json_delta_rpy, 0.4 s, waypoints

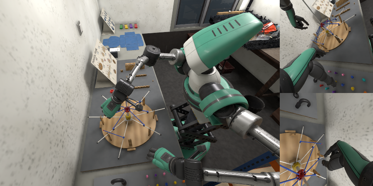R 585 94 247, 3 -51 -86, 77 57 -30, 3, tips 15 34 124, 16 59 125, 6 44 74, -10 40 65, -21 39 59. L 379 350 177, 0 1 -100, -57 82 1, 96, tips 15 12 123, 21 -106 124, 4 -106 125, -12 -107 122, -28 -104 102. Base. Camera 494 516 826, -8 -68 -73, -99 14 -2

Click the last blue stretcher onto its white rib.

{"right": {"position": {"x": 2.7, "y": 59.7, "z": -124.3}, "rotation": {"roll": -7.0, "pitch": -3.2, "yaw": 26.4}, "grip": 0.04, "thumb": {"thumb_x": 0.0, "thumb_y": -0.7, "thumb_z": 0.3}, "index": {"index_x": -0.2, "index_y": 0.9, "index_z": 0.3}, "middle": {"middle_x": -0.1, "middle_y": -0.1, "middle_z": 0.7}, "ring": {"ring_x": 0.0, "ring_y": 0.7, "ring_z": 0.7}, "little": {"little_x": 0.1, "little_y": -0.1, "little_z": 0.7}}, "left": {"position": {"x": 0.2, "y": -0.4, "z": 0.1}}}
